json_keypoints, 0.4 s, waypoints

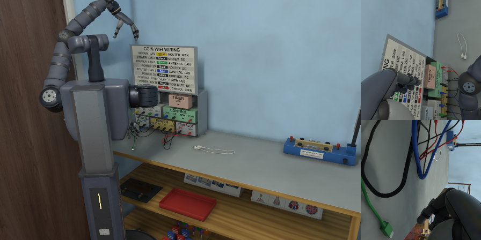R 432 -77 835, -71 -2 -71, 3 -100 0, 15, tips 16 26 124, 16 69 125, 7 44 74, -10 40 66, -21 39 59. L 423 -93 1450, 15 16 -97, -13 98 15, 96, tips 15 12 123, 21 -106 124, 4 -106 125, -13 -107 122, -28 -104 102. Base. Camera -1350 -373 1599, 94 -1 -35, -2 -100 -3
{"right": {"points": [516.8, -74.1, 920.1, 431.3, -59.4, 835.3, 432.4, -94.6, 835.4], "thumb": [15.5, 26.0, 124.1], "index": [15.5, 68.5, 125.4], "middle": [6.5, 43.9, 74.2], "ring": [-9.8, 40.3, 66.0], "little": [-21.2, 39.0, 59.4]}, "left": {"points": [404.9, -112.5, 1567.2, 416.0, -35.9, 1458.7, 430.7, -149.8, 1441.9], "thumb": [15.1, 12.0, 123.1], "index": [21.1, -105.7, 124.2], "middle": [4.0, -106.2, 125.3], "ring": [-12.5, -106.9, 121.6], "little": [-28.1, -104.4, 102.2]}, "base": [0.0, 0.0, 0.000]}

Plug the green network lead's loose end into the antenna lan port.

{"right": {"points": [507.2, -71.2, 859.7, 422.8, -58.7, 773.5, 425.0, -93.4, 773.4], "thumb": [16.0, 26.5, 124.1], "index": [15.1, 68.6, 125.1], "middle": [6.5, 44.0, 74.3], "ring": [-9.9, 40.7, 65.2], "little": [-20.9, 39.1, 59.0]}, "left": {"points": [404.7, -113.0, 1567.1, 415.9, -36.3, 1458.6, 430.6, -150.1, 1441.8], "thumb": [15.0, 12.0, 123.1], "index": [21.1, -105.6, 124.2]}, "base": [-0.1, 0.0, 0.000]}
